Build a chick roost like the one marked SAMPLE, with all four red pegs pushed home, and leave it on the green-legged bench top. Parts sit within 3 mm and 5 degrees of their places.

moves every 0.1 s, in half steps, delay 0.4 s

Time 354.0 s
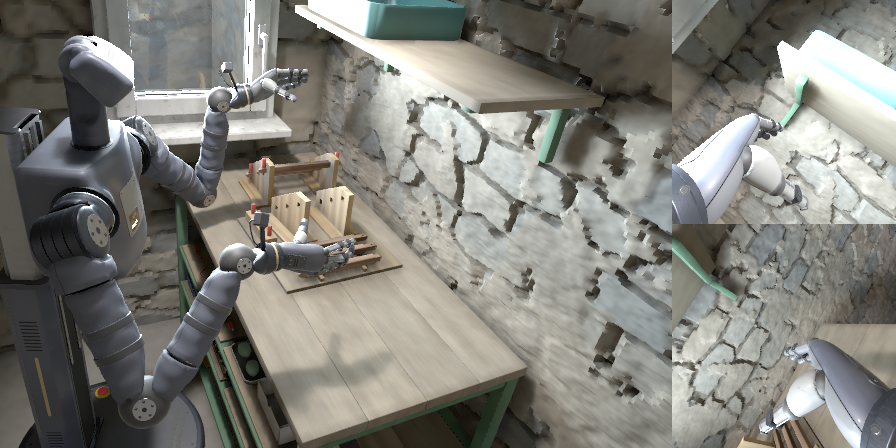C531 R511655500541500591590514459096t515488623i521606624m504606625r487607622l472604602e431708423 L486610621598501479480538410096t515512623i521394624m504394625r487393622l472396602e419699614

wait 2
Li501500500r500511501l500502501
Li502500500m501500500r500542494l502524507
Li502500500m502500500r502563467l506554496
Lr503550448l507560468
Ll505537455
Ll501510466
Ll500500486
Lr500499495l500499494
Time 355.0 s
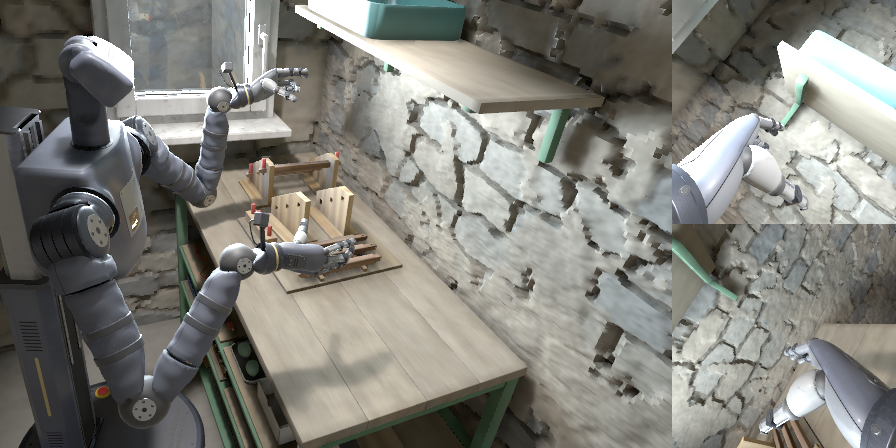C531 R511655500541500591590514459096t515488623i521606624m504606625r487607622l472604602e431708423 L486610621598501479480538410096t515512623i523395624m505394625r489451601l476439605e419699614

hold
Ri501500500r500489501l500498501 Lr500500498
Ri502500500m501500500r500458494l502476507 Lr500500499
Ri502500500m502500500r502437467l506446496
Rm502500500r503451448l507440468
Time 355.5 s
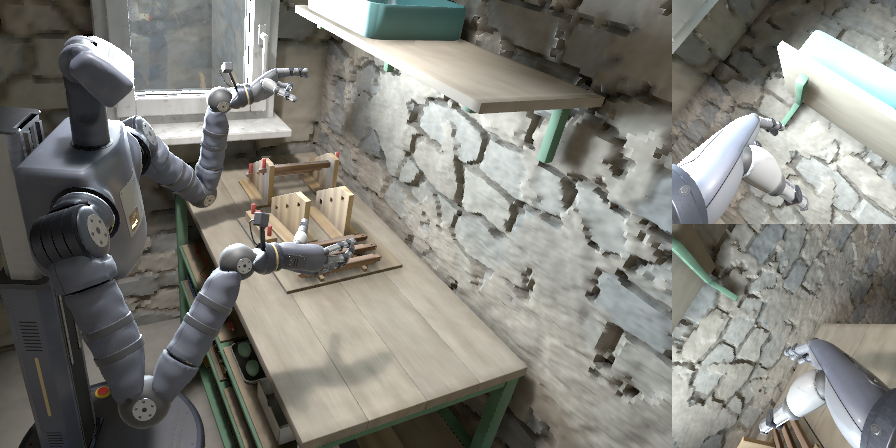C531 R511655500541500591590514459096t515488623i521606624m504606625r487607622l472604602e431708423 L486610621598501479480538410096t515512623i523394624m506394625r490460568l478461561e419699614

Rl505463455
Rl501490466
Rl500500486
Rt500501500i500498501m500499500r500500495l500501494 Lt500499500i500502500m500501500
R500502504496500500500t500509501i500488501m500491500 L507502491502502502500t500491501i500512501m500509500
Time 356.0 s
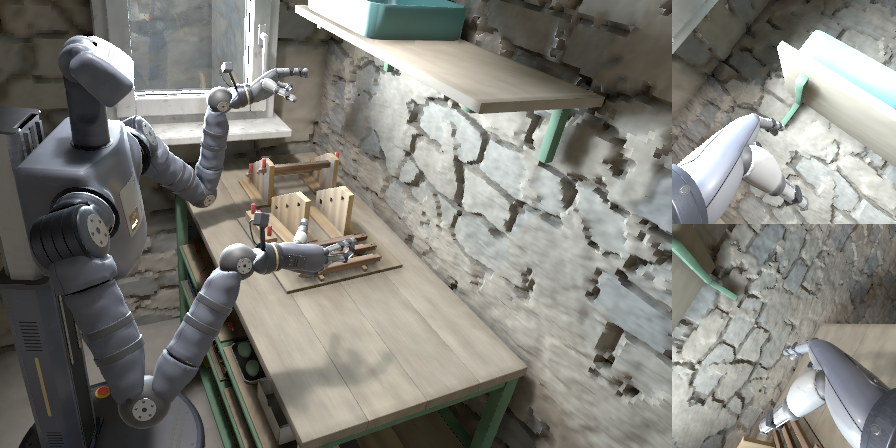C531 R511655500541500591590514459096t515488623i523605624m506606625r490540580l478541586e431708423 L486610621598501479480538410096t515512623i523394624m506394625r490460566l479461560e419699614

R503504508488500499500t500511501i500486501m500488500 L516506481508504505500t500488501i501515501m500512500
R505508512480500498500t500514501i501489500m500488500 L529512468515506511500t500486501i501513500m500512500
R507512515472500498500t500512500i501490500m500488500 L542518454519510516500t500489500i500512500m500512500
R507516515466500499500t500512500i500489500m500488500 L548522444524512520500t500488500i500512500m500512500
R509518513464500499500t500513500i500489500m500488500 L549526440526514520500t500487500i500513500m500512500
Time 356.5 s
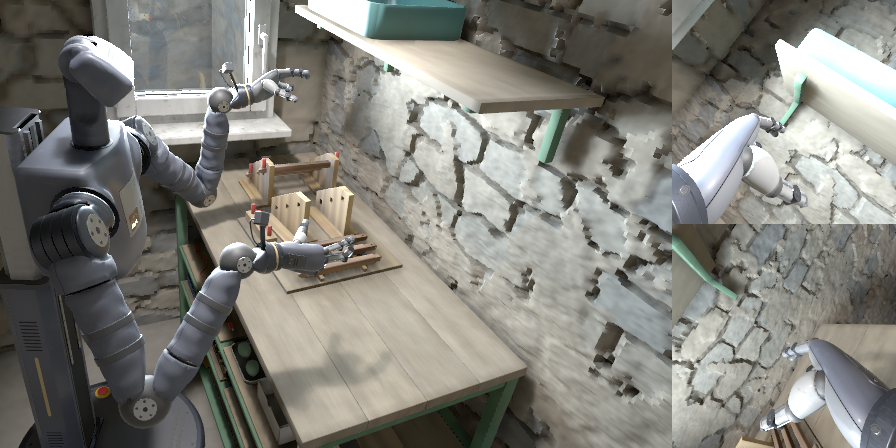C531 R511655501541502591590513459090t515493624i523597626m506601625r490540567l479539560e431708423 L487610620597502478479539410090t515507624i523403625m506399625r490460566l479461560e419699614

R511518509464500499500t500512500i500489500m500488500 L547528438528514520500t500488500i500511500m500512500
R510518503462502497500t500510500i500494500m500488500e533468489 L545530436530514520500t500490500i500505500m500511500
R510518497462504497500t500503500i500494500m500495500e531468489 L541532438530514518500t500498500i500503500m500505500
R511516493462506497500t500502500m500496500e530470494 L537534439530514518500t500497500m501504500
R513514489464506499500t500499500i500499500m500499500 L533534439530512518500t500501500m500501500
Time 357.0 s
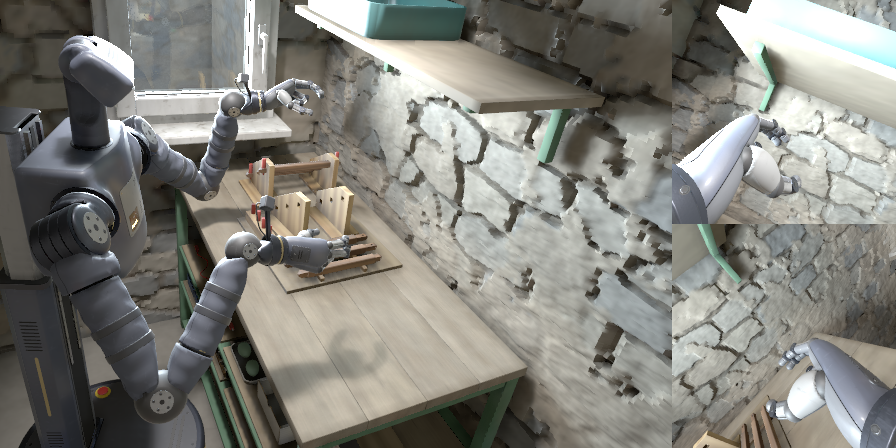C531 R513660504542528587590499457052t515513624i524579626m506581625r490540566l479539560e439703422 L499617605593523471463552423050t515487625i524424625m506419625r490460566l479461560e420695618

R515512483464506499500t501510498i499494498m500494498r500501499l500500499 L531536441529512516500t501489498i499506499m500506498r500499499l500500498
R514512479462506497500t500503500i500499500m500499500r500501500 L527538442529514516500t500497500i500501500m500501500r500499500l501500500
R514510475462508497500t500509498i500495499m500496499r500500499 L526538444531514516500t500490498i500505499m500505499r500500499l500500499
R514508471464510499500t499498501i500502501m500502501r500500501 L522538446531514516500t499503501i500497501m500498501r500500501l500500501
R515506467466510499500l501500501 L520540448531514514500
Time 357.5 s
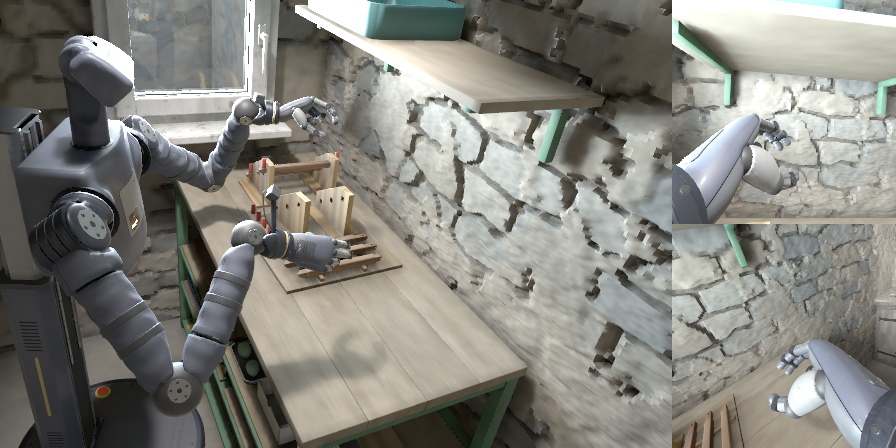C531 R517666502546555570588481457038t515520624i524572626m506572625r490540566l479539560e447695420 L509627588583547470445563445037t515480624i524428625m506428625r490460566l479461560e424689621

R515504461464512499500t500496501 L518542450531514514500
R515500457464514499500e517468487 L516542451531514514500i500499500
R513498457466512499500e515468487 L512542453531512514500
R511496459470512498500r500500499e511474489 L511544457531512514500
R507496465476510500500 L509542461529512512500
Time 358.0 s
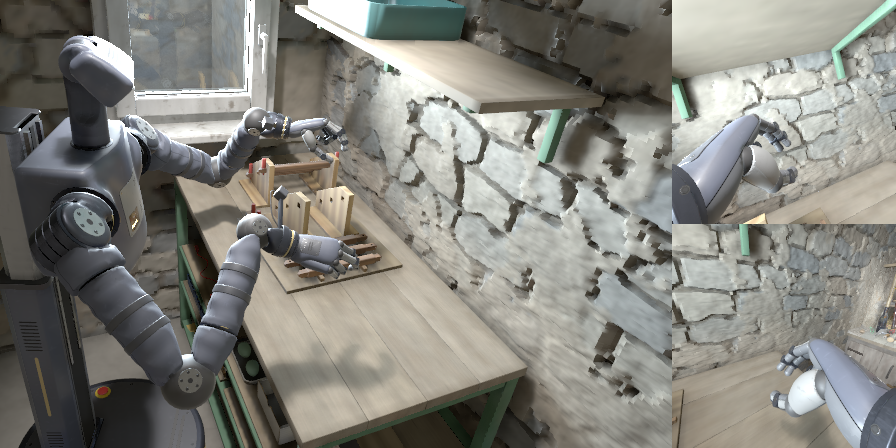C531 R521669493552574542584465459032t515524624i523571626m506571625r490540566l479539560e453687418 L516639574571566478430566473033t515477624i523429626m506429625r490460566l479461560e429684621

R506496473484508499500 L505538467527512510500
R503498486490504499500 L504530476523510508500
R500500496496502500500 L503522484514508505500
R500500500 L501514490508504503500
hold
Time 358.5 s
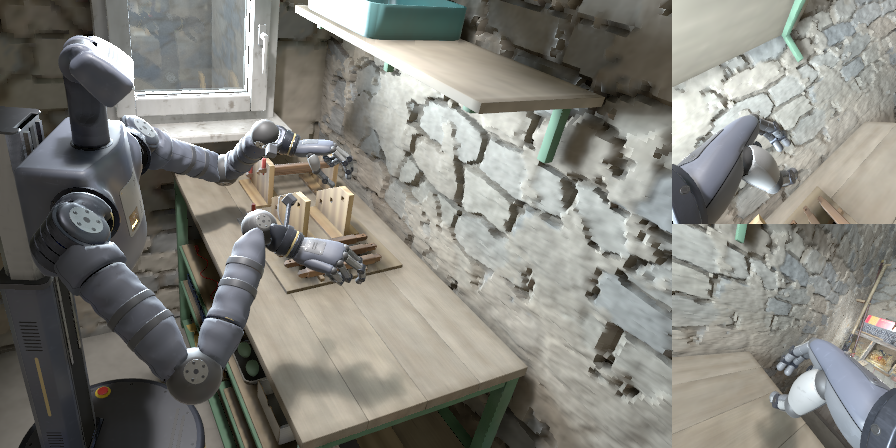C531 R524669481556582514579453462033t515523624i523571626m506571625r490540566l479539560e456680415 L518652562560579492420561501034t515478625i523429626m506429625r490460566l479461560e435681619

hold
hold
R500496500 L500496500e498492506
R500488500e500486498 L500486500e498482506
R500476500e500474498 L498474500e498474502
R498464500e500464500 L498464500e498466500
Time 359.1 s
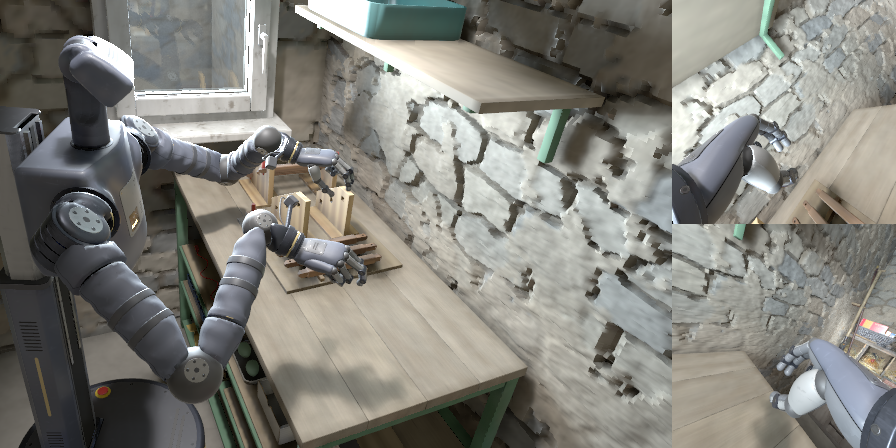C531 R525669480556582511579451462033t515523624i523571626m506571625r490540566l479539560e456679415 L519656559557582497418557510034t515478625i523429626m506429625r490460566l479461560e437680618

R498454500e502458500 L500456500e500458500
R498446500e504454502 L500448500e504452500
R500450500e504454502 L500450500e504454500
R500456500e502458500 L500456500e502458500
R500462500e500462500 L500462500e498462500
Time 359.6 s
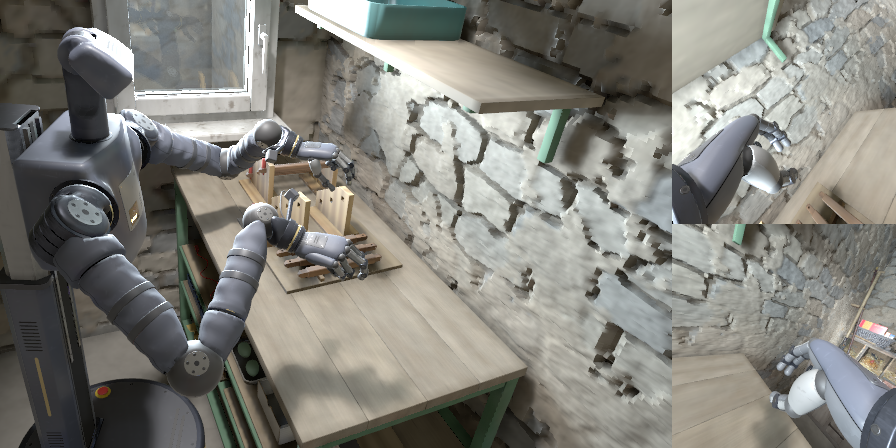C531 R525663480556582511579452462033t515523624i523571626m506571625r490540566l479539560e457674415 L519651559557582497419557510034t515478625i523429626m506429625r490460566l479461560e437674618

R500462500e498462500 L500462500e498462500
R500460500e500460500 L498460500e498460500
R500458500e500458500 L498458498e500460500
R500458500e500458500 L500458500e500458500
R500460500e500458498 L500458500e500460500
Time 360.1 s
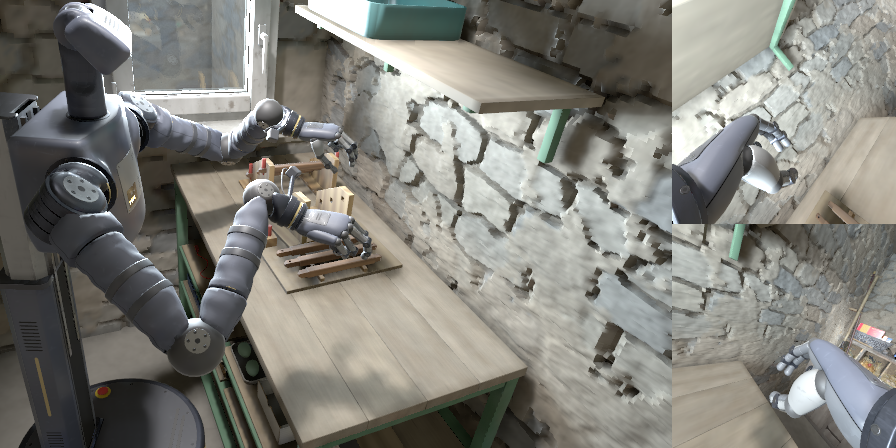C531 R525650480556582511579452462033t515523624i523571626m506571625r490540566l479539560e457662415 L519638559557582497418557510034t515478625i523429626m506429625r490460566l479461560e438661618

R500462500e500460498 L500462500e498460500
R500460500e500460500 L500460500e498460500
R498456500e500460500 L500458500e500458500
R498458500e500460500 L500458500e500460500
R500460500e500460500 L500460500e500460500
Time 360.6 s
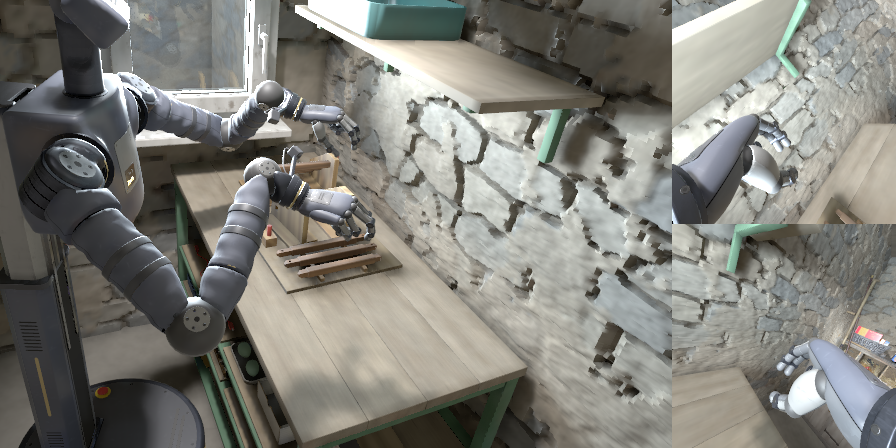C531 R525639480556582511579452462033t515523624i523571626m506571625r490540566l479539560e457650415 L519626559557582497418557510034t515478625i523429626m506429625r490460566l479461560e438650618

R500466500e498462498 L500466500e496462502
R500474500e494468496 L500474500e492468503
R500486500e496482496 L498486500
hold
hold
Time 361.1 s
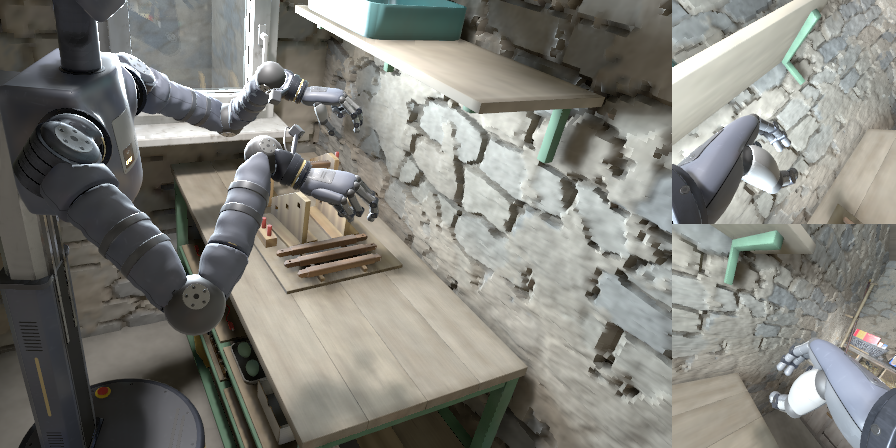C531 R525628480556582511579452462033t515523624i523571626m506571625r490540566l479539560e457639415 L519615559557582497418557510034t515478625i523429626m506429625r490460566l479461560e438639618

L502498500
hold
hold
B496500503
B485500511
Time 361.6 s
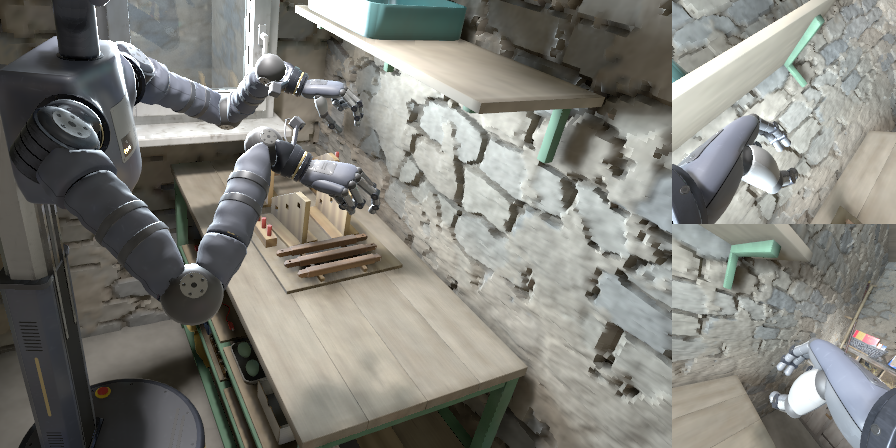C531 R525624480556582511579451462033t515523624i523571626m506571625r490540566l479539560e456635415 L519612559557582497418557510034t515478625i523429626m506429625r490460566l479461560e437635618

R496498500 B471499522
B458499532
L482492503 B449498538
R486492501 B443498542
R494496500 B441498543
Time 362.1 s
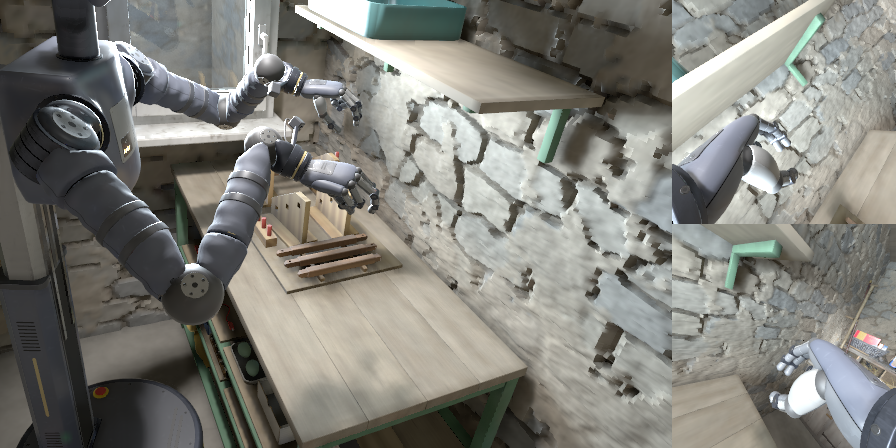C531 R524625481556582512579452463033t515523624i523571626m506571625r490540566l479539560e455635416 L517613561557582498418557509034t515478625i523429626m506429625r490460566l479461560e433635619

L502500498 B444498541
B451498537
B460499530
R506502500 B472499519
L508502499 B486500510
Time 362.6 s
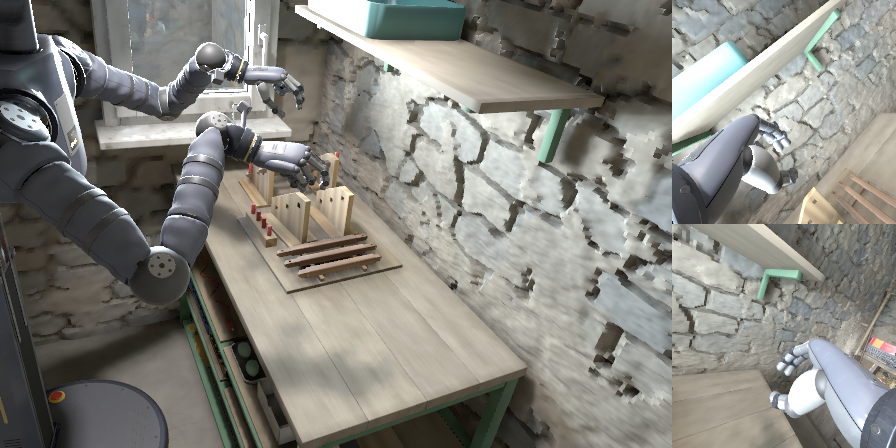C531 R496624500554582520584451475033t515523624i523571626m506571625r490540566l479539560e440635425 L478612578557582506418557497034t515478625i523429626m506429625r490460566l479461560e388635623

R510506497 L512504497 B501500505
B516500508
B529500517
B540501525
R505502510 L503504510 B548501532
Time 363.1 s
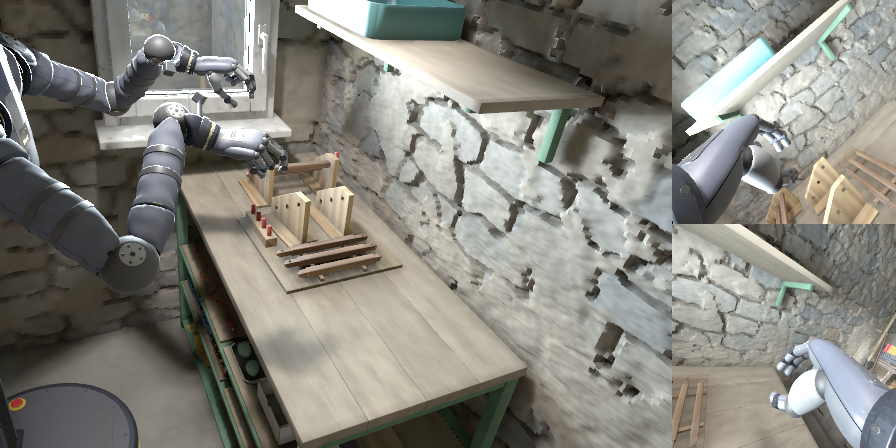C531 R477623509552582525585451483033t515523624i523571626m506571625r490540566l479539560e429635430 L451611585556582512419558489034t515478625i523429626m506429625r490460566l478461560e358635621

B555502535
B560502537
B561502537
B559502535
B554501533
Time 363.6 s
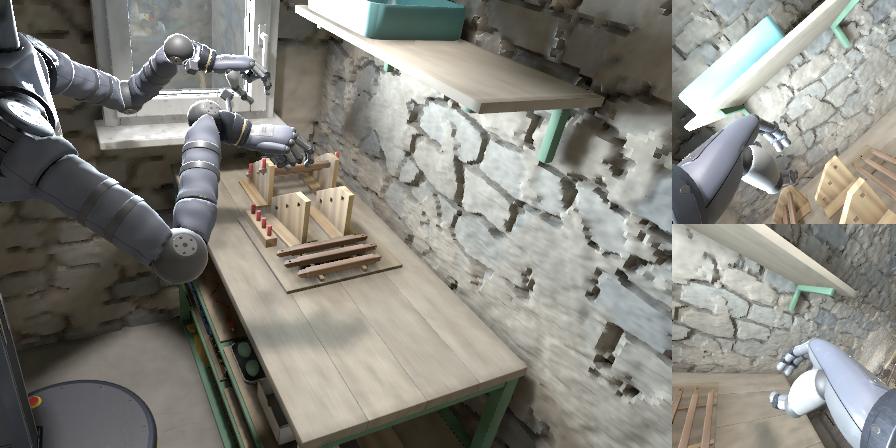C531 R493624526550582529587451489033t515523624i523571626m506571625r490540566l479539560e449635443 L462612599555582516420557484034t515478625i523429626m506429625r490460566l479461560e365635629

B547501528
B537501523
R494496495 B525500516
R493496493 L495496492 B512500507
B502500497
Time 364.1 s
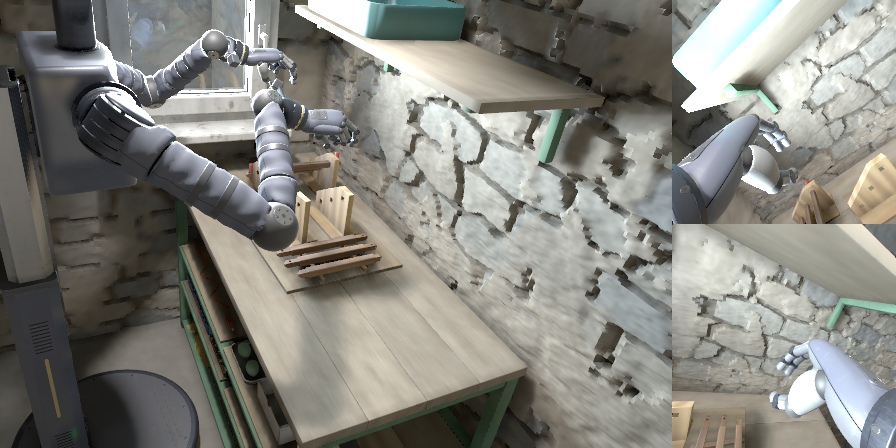C531 R518625562545582535588452501033t515523624i523571626m506571625r490540566l479539560e485635473 L477612630552582523422557473034t515478625i523429626m506429625r490460566l479461560e377635646

B499500483
B499500467
R504500498 L504500498 B500500454
R508504497 L510502499 B500500443
B501500435
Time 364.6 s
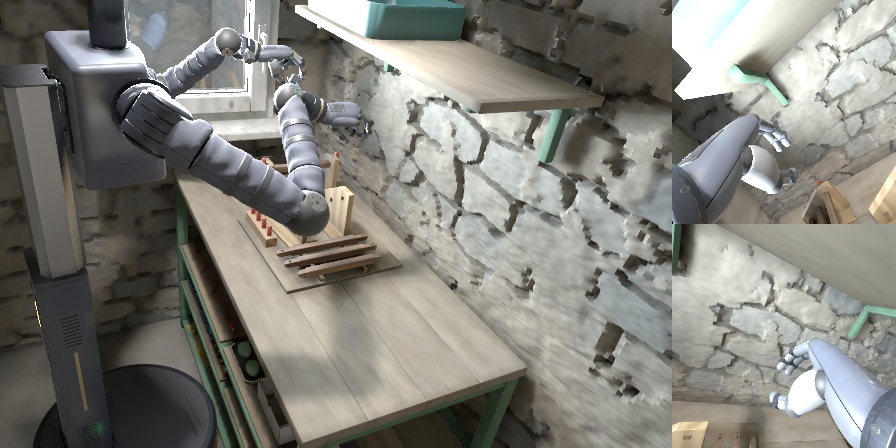C531 R526625575543582537587452505033t515523624i523571626m506571625r490540566l479539560e497635485 L482612642551582525424557469034t515478625i523429626m506429625r490460566l479461560e381635653

L500498496 B500500430
B500500429
R498498498 B500500431
B500500436
B500500444
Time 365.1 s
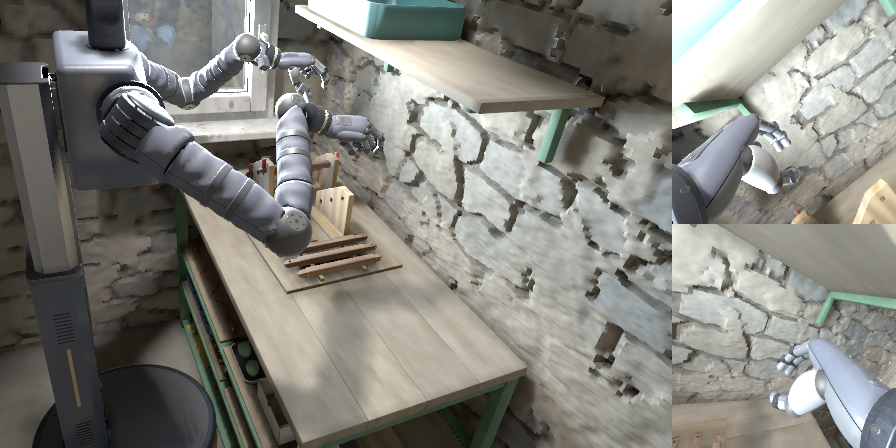C531 R532625547549582529587452489033t515523624i523571626m506571625r490540566l479539560e488635464 L501612621555582516419557483034t515478625i523429626m506429625r490460566l479461560e404635650

B500500454
R498498502 B500500467
R496498504 B500500482
L498500504
R500500506 L499500508
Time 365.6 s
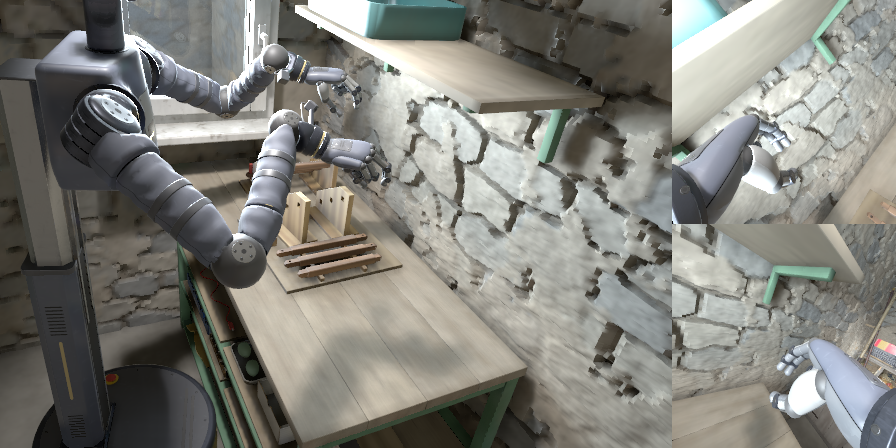C531 R533625508555582516581452468033t515523624i523571626m506571625r490540566l479539560e469635438 L521612587557582502418557504034t515478625i523429626m506429625r490460566l479461560e435635639

hold
hold
hold
L492514503500496504500t500501500i500499500m500499500
L485530511501490508500
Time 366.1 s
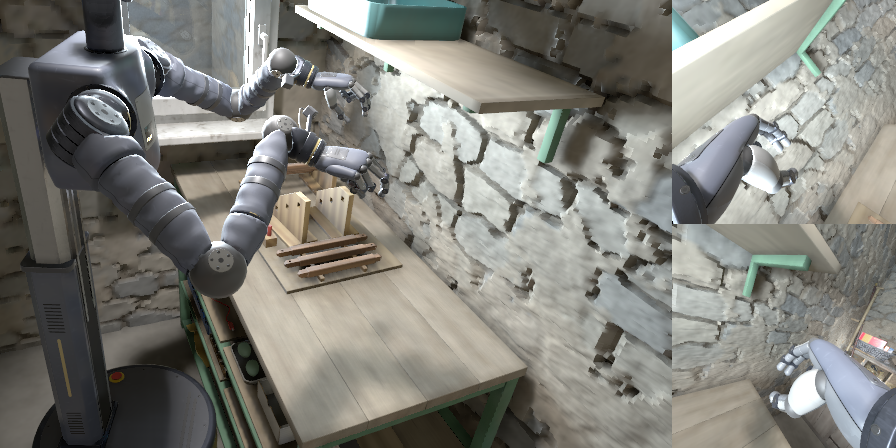C531 R531624498556582512579452463033t515523624i523571626m506571625r490540566l479539560e463635433 L524612578557582498418557509034t515478625i523429626m506429625r490460566l479461560e442635636

L478544520501486512500
L474552522501482516500
L472556522503480518500
L472558522503480518500
L470558523501482518500
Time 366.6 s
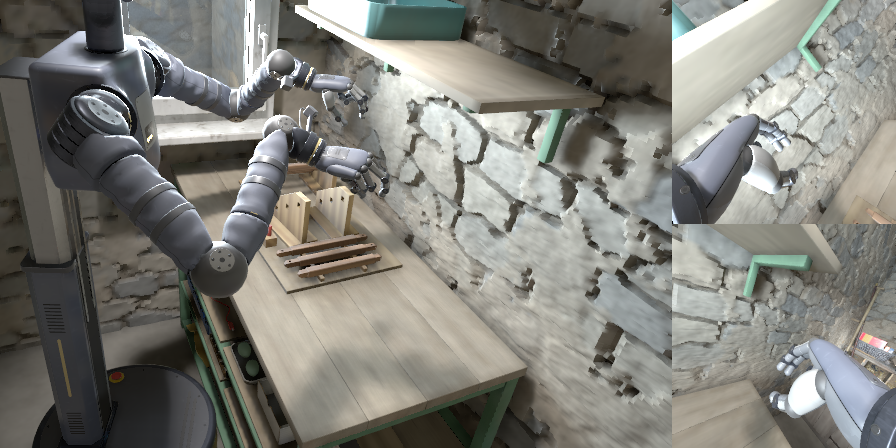C531 R531624498556582512579452463033t515523624i523571626m506571625r490540566l479539560e464635433 L523615579555584500416555506035t515478625i523428626m506428625r490460566l479461560e440636636

L470560525501482518500
L472560524503480518500
L472558522503480518500
L472558522501480518500e484510503
L472560522501480518500
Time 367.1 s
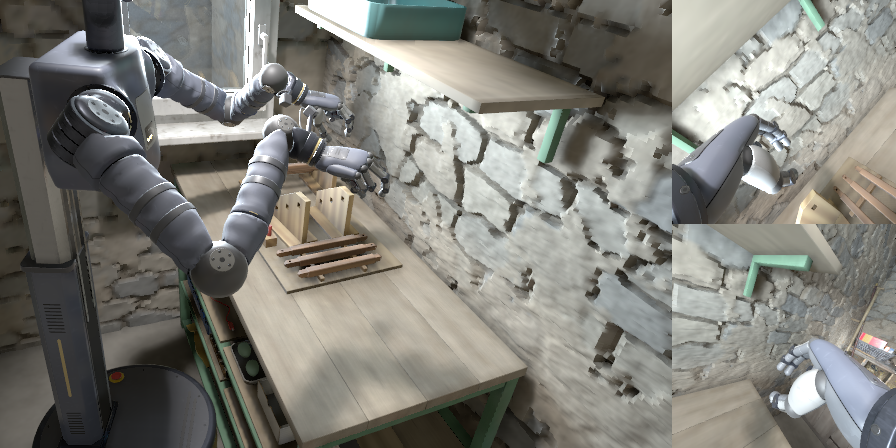C531 R531624498556582512579452463033t515523624i523571626m506571625r490540566l479539560e464635433 L514631586540591510409541492036t514478625i523428626m506428625r490460566l479461560e435640637

L472558524503482518500
L470558525503482518500
L470560525501480518500
L472560524501480518500
L472558524501480518500
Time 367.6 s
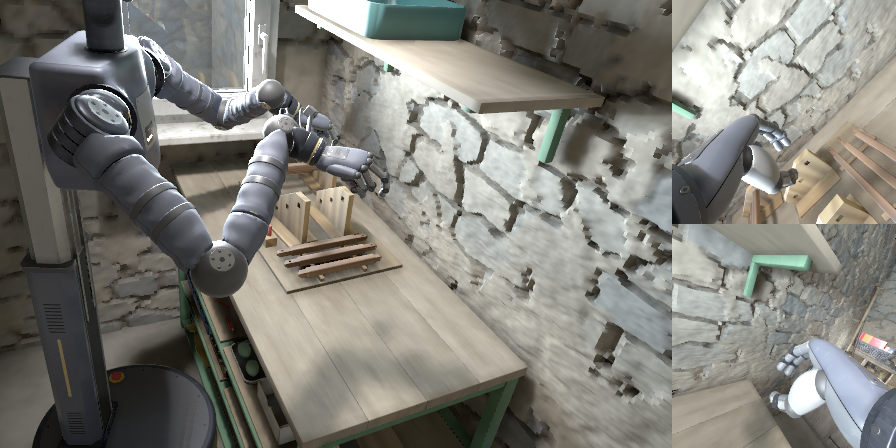C531 R531624498556582512579452463033t515523624i523571626m506571625r490540566l479539560e464635433 L506647593522596517407526475036t514478625i523428626m506428625r490460566l478461560e431644638

L472558524503482516500
L474558524503482516500
L476554522501482516500e486508501
L479544518501486514500
L485530513501490508500
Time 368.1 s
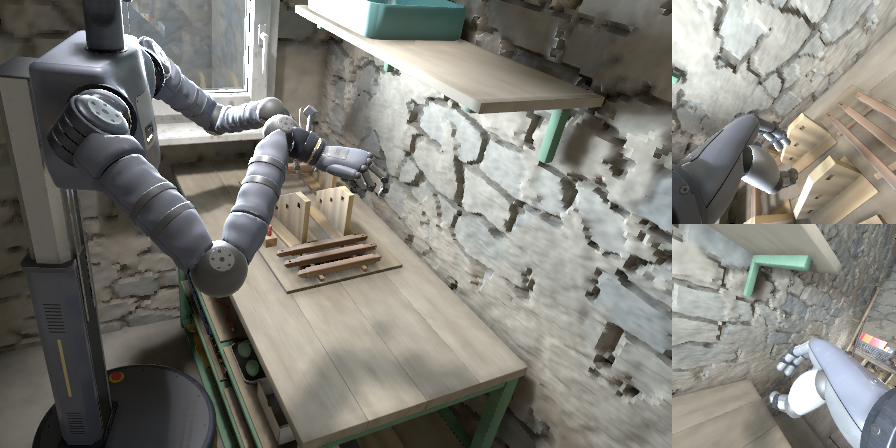C531 R531624498556582512579452463033t515523624i523571626m506571625r490540566l479539560e463635433 L497664600502598521410511458036t514478625i523428626m506428625r490460566l479461560e425648637

L492514505500494504500
hold
L500500500
hold
L500502500
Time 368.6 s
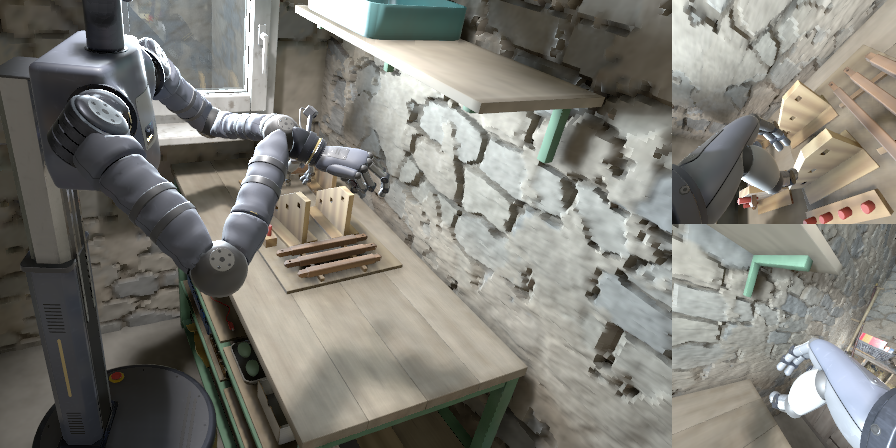C531 R531624498556582512579452463033t515523624i523571626m506571625r490540566l479539560e463635433 L490677605487597521416500446036t514478625i523428626m506428625r490460566l479461560e421651637

L500512502500502500500
L498526504
L499538508
L497542508
L495542508
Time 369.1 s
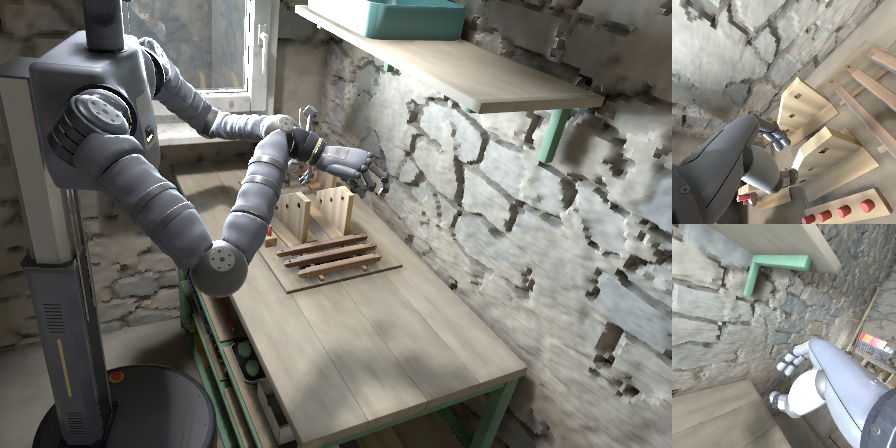C531 R531624498556582512579452463033t515523624i523571626m506571625r490540566l479539560e464635433 L490678605486597521416500445036t514478625i523428626m506428625r490460566l479461560e421651637

L495540508
L495532508
L495524506
L496514502
L500504500
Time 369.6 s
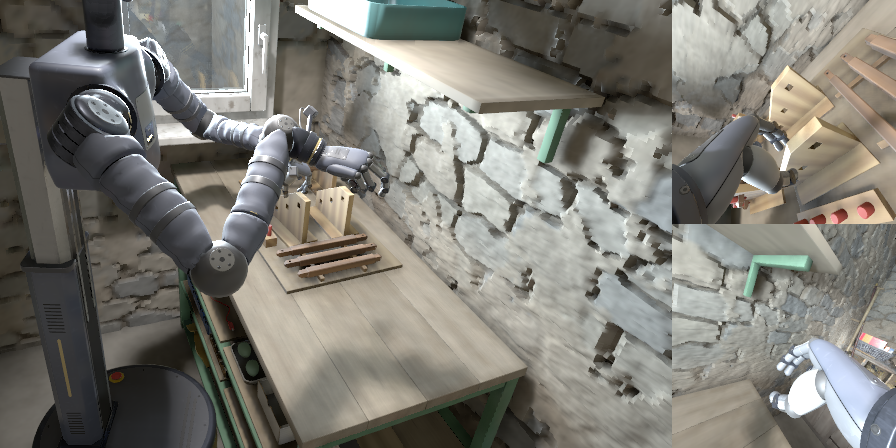C531 R531624498556582512579452463033t515523624i523571626m506571625r490540566l479539560e464635433 L489689608486597522416500446036t514478625i523428626m506428625r490460566l479461560e416653638

hold
hold
Lt501495500i500505500m500504500
Lt501494500i500506500m500505500
Lt500494500i500506500m500505500
Lt500495500i500506500m500505500
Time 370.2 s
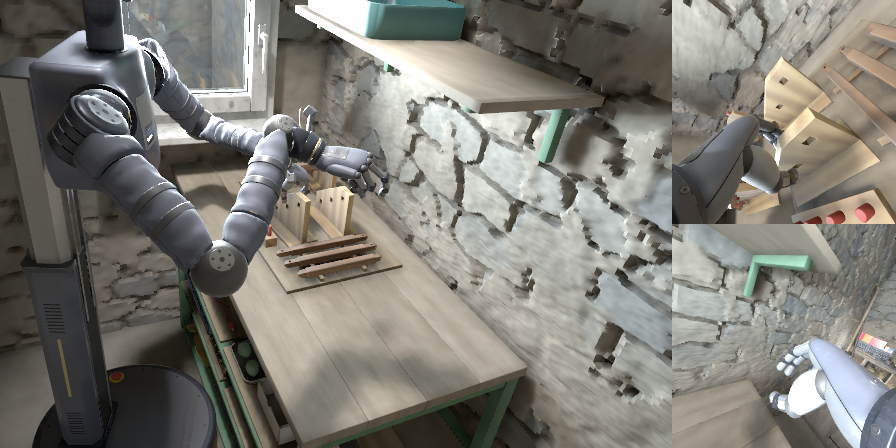C531 R531624498556582512579452463033t515523624i523571626m506571625r490540566l479539560e464635433 L488693609486597522416500446036t514478625i523428626m506428625r490460566l479461560e413654638

Lt500495500i500506500m500505500
Lt500495500i500506500m500505500
Lt500495500i500506500m500505500
Lt500499500i500501500m500505500
Lt500495498i500504498m500502499r500500499l500500499
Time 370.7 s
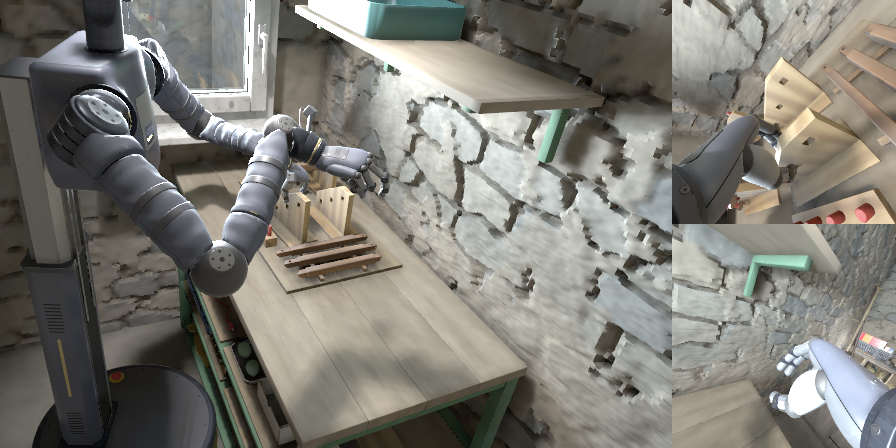C531 R531624498556582512579452463033t515523624i523571626m506571625r490540566l479539560e464635433 L488693609486597522416500446021t515471625i523436626m506435625r490460566l479461560e414654638

Lt501489496i499506497m500503497r500500497l500500498
Lt501484495i499509497m500506497l501500497
Lm500506497r500500497
Lr500500497l501499497
Lr500500497
Lr500500497l500500498
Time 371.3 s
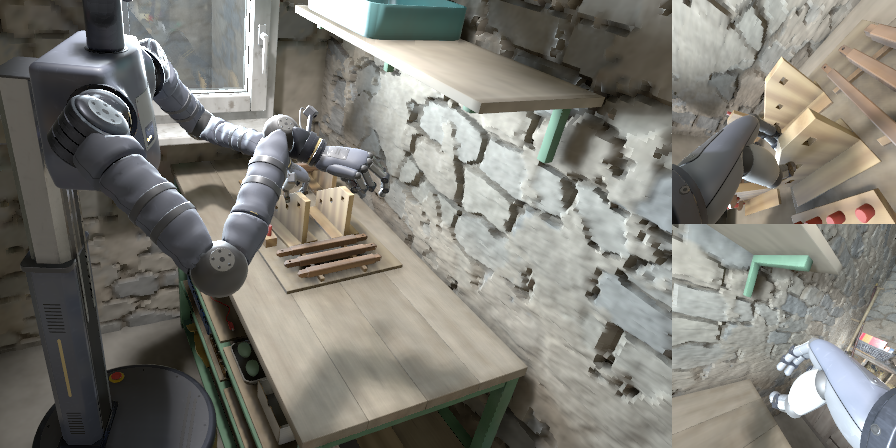C531 R531624498556582512579452463033t515523624i523571626m506571625r490540566l479539560e464635433 L489693609486597522416500446014t515468624i524439625m506438625r490460565l478461558e414654638

Lr500500497l500500498
hold
L500496500r500499497l500499498
L500480500
L500464500
L500456500t502486495r499499499l500499499
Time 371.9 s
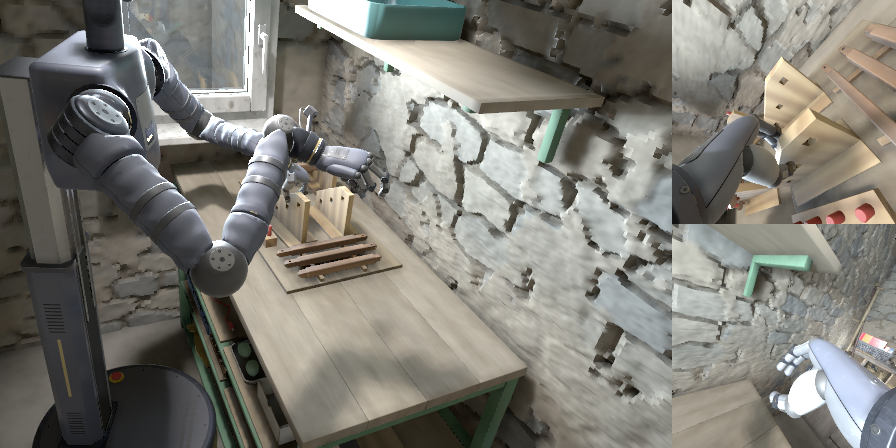C531 R531624498556582512579452463033t515523624i523571626m506571625r490540566l479539560e464635433 L488693609486597522416500446013t515467624i524439626m507439625r490460559l479460554e414654638

L500458500
L500474500e510490505
Li498509497r500499499
hold
hold
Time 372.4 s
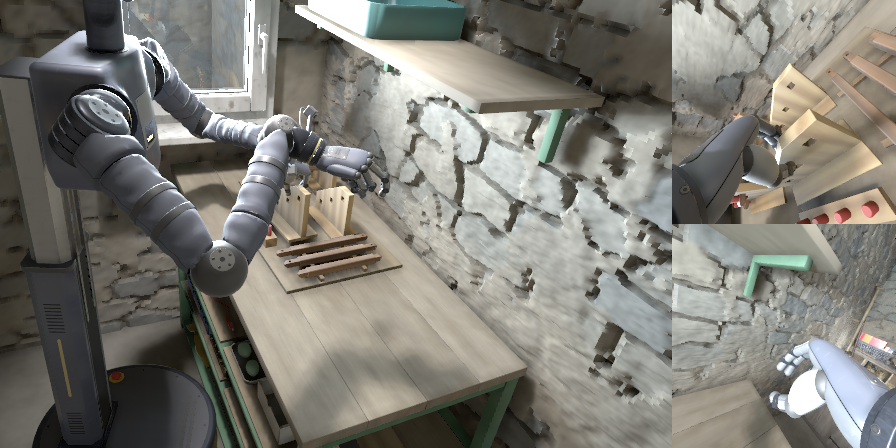C531 R531624498556582512579452463033t515523624i523571626m506571625r490540566l479539560e464635433 L488686609486597522416500446013t515467624i525439626m507439625r490458557l478459552e415652639

L499490490500508500500
L503480482502516500500
L506472475502522500500
L506468469500528500500
L507466463498534500500
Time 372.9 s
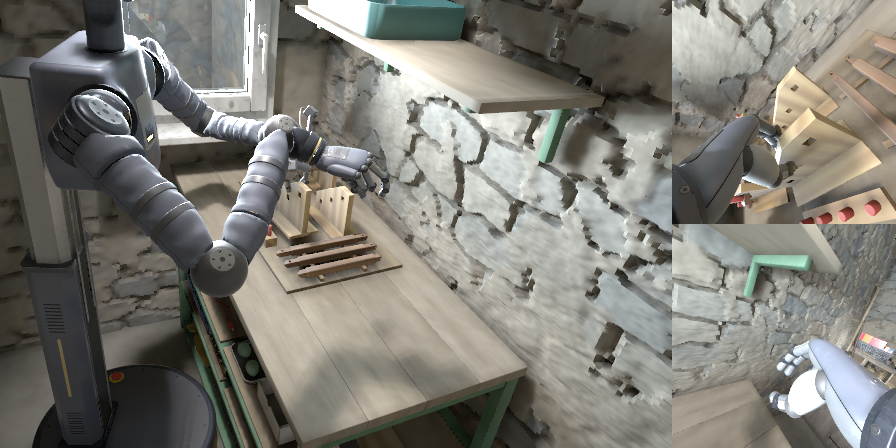C531 R531624498556582512579452463033t515523624i523571626m506571625r490540566l479539560e464635433 L489684609486597522416500446013t516467624i524439626m507439625r490457556l478458551e416651639

L507468461500536500500
L507470461500538500500
L507472461500538500500
L509476461500536500500
L509480461498536500500
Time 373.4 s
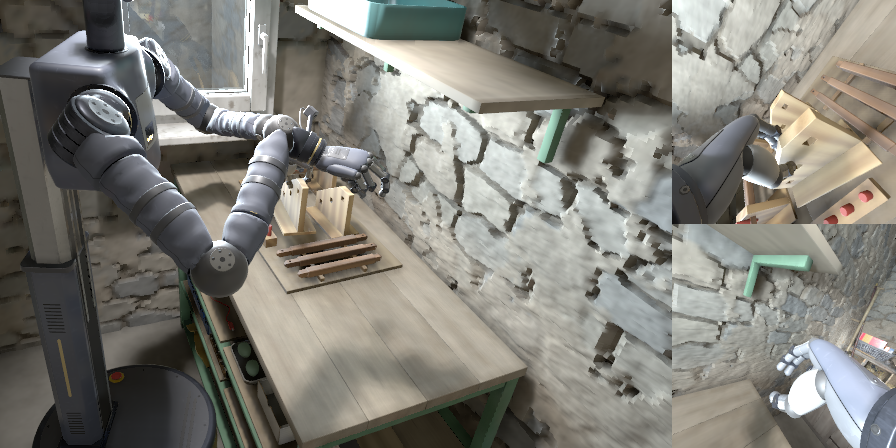C531 R531624498556582512579452463033t515523624i523571626m506571625r490540566l479539560e464635433 L491677601492597525405500470013t516467624i524439626m507439625r490457556l478458551e418649640

L507484461498536500500
L507486461500538498500e509486507
L507490461500538498500e509486507
L507492463498536500500
L507496463498536500500
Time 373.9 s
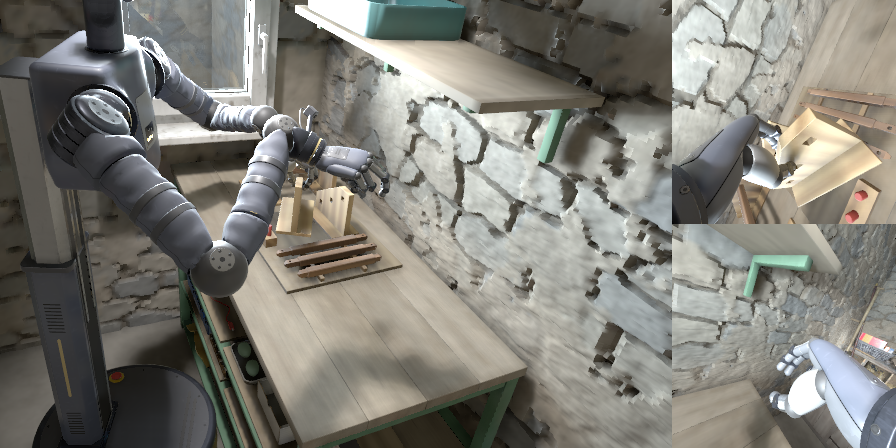C531 R531624498556582512579452463033t515523624i523571626m506571625r490540566l479539560e464635433 L493671590501596526400500505013t516467624i524439626m507439625r490457556l478458551e422646641

L507498461500536500500
L509498461500536500500
L509496461498538498500
L507496463498538498500
L507498463500536500500
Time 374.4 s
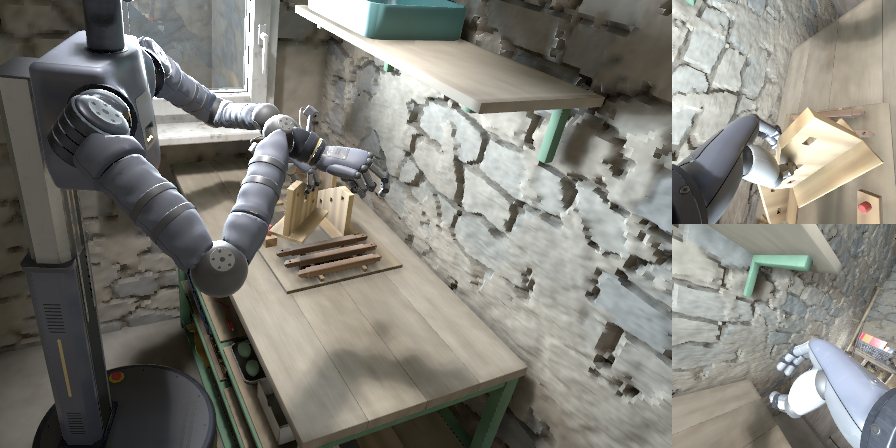C531 R531624498556582512579452463033t515523624i523571626m506571625r490540566l479539560e464635433 L496670580511596524408500540013t516467624i524439626m507439625r490457556l478458551e424644642

L507498463500536500500
L509496463498536500500
L507498461498538500500
L507498461500538500500
L507496463500536500500
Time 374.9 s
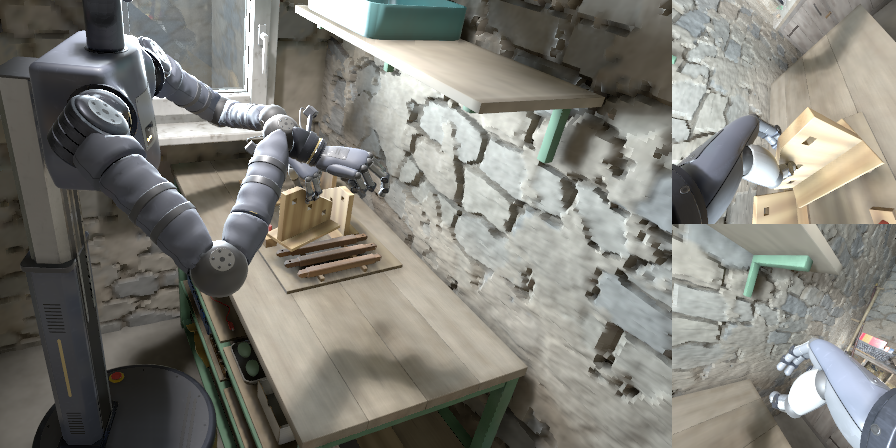C531 R531624498556582512579451463033t515523624i523571626m506571625r490540566l479539560e464635433 L498670569518596519428500569013t516467624i524439626m507439625r490457556l478458551e428642641

L509496463498536498500
L509498463498536500500
L509498465500536500500
L507496463500538500500
L507496463500538500500
